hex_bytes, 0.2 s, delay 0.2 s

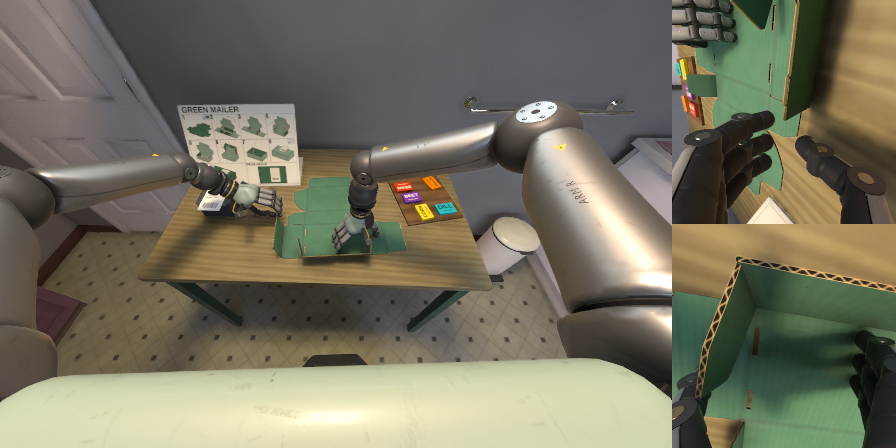R 69 641 409, -1 100 0, -95 -1 -30, 126, tips 0 -73 145, 23 71 146, 0 71 147, -23 71 147. L -208 594 494, 69 72 6, -71 70 -7, 20, tips 0 20 145, 23 -18 147, 0 -17 146, -23 -18 146. Base. Camera 1459, 0 80 59, 100 0 0

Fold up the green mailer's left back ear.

7FE80B8268008008001D680080F7FC8007F27FF8008008008008008008168598F580080C80AD76800800800800800800800800800800800800800800800
